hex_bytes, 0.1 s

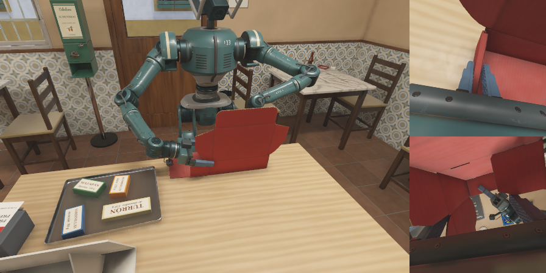R 14 540 724, 93 28 21, -20 -6 98, 110. L 245 562 778, 10 80 -59, -98 -2 -20, 16. Base. Camera 1474, 1 54 84, 100 -1 0

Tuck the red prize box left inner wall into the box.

8008008008008008000038098027F779B7FB7C5FF4800800800
